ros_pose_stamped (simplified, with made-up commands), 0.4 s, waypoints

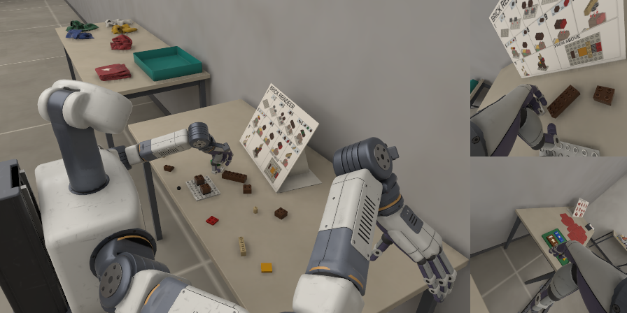R 498 -439 329, 0 0 -100, 42 -91 0, 96, tips 15 -12 123, 21 106 124, 4 106 125, -13 107 122, -28 104 102. L 540 387 49, 0 0 -100, -89 -45 0, 25, tips 17 -19 106, 17 -75 107, 6 -43 74, -10 -41 65, -21 -40 59. Base. Camera 25 -700 853, 39 75 -53, 88 -48 -2
right_pose: {position: {x: 0.4984, y: -0.4385, z: 0.3285}, orientation: {x: 0.976, y: 0.217, z: 0.001, w: 0.002}}
right_gripper: {position: 0.0960}
right_thumb: {thumb_x: 0.0150, thumb_y: -0.0120, thumb_z: 0.1231}
right_index: {index_x: 0.0211, index_y: 0.1056, index_z: 0.1242}
right_middle: {middle_x: 0.0040, middle_y: 0.1063, middle_z: 0.1253}
right_ring: {ring_x: -0.0125, ring_y: 0.1067, ring_z: 0.1216}
right_little: {little_x: -0.0281, little_y: 0.1044, little_z: 0.1022}
left_pose: {position: {x: 0.5396, y: 0.3869, z: 0.0492}, orientation: {x: 0.853, y: -0.522, z: 0.002, w: 0.001}}
left_gripper: {position: 0.0252}
left_thumb: {thumb_x: 0.0167, thumb_y: -0.0189, thumb_z: 0.1063}
left_index: {index_x: 0.0168, index_y: -0.0746, index_z: 0.1073}
left_middle: {middle_x: 0.0064, middle_y: -0.0435, middle_z: 0.0741}
left_ring: {ring_x: -0.0100, ring_y: -0.0414, ring_z: 0.0648}
left_little: {little_x: -0.0212, little_y: -0.0396, little_z: 0.0592}
base: {forward: 0.0000, left: 0.0000, turn_left: 0.000}

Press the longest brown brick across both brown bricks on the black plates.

right_pose: {position: {x: 0.4982, y: -0.4387, z: 0.3285}, orientation: {x: 0.976, y: 0.217, z: 0.002, w: 0.001}}
left_pose: {position: {x: 0.5809, y: 0.3757, z: 0.0330}, orientation: {x: 0.901, y: -0.435, z: 0.002, w: -0.002}}
left_gripper: {position: 0.0253}
left_thumb: {thumb_x: 0.0168, thumb_y: -0.0183, thumb_z: 0.1071}
left_index: {index_x: 0.0167, index_y: -0.0755, index_z: 0.1072}
left_middle: {middle_x: 0.0065, middle_y: -0.0438, middle_z: 0.0736}
left_ring: {ring_x: -0.0100, ring_y: -0.0405, ring_z: 0.0654}
left_little: {little_x: -0.0213, little_y: -0.0386, little_z: 0.0600}
